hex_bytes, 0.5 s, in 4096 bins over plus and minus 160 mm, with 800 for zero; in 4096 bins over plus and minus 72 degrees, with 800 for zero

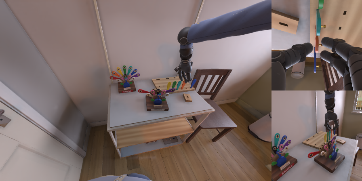R 414 437 638, 33 94 9, -18 -3 98, 15, tips 0 -19 176, 15 18 178, -15 18 178. Base. Camera 1336, 0 66 75, 100 0 0

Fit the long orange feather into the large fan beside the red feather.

7FE7FD8D4800800800F7A80083480D8007AF8008007C9801800800800
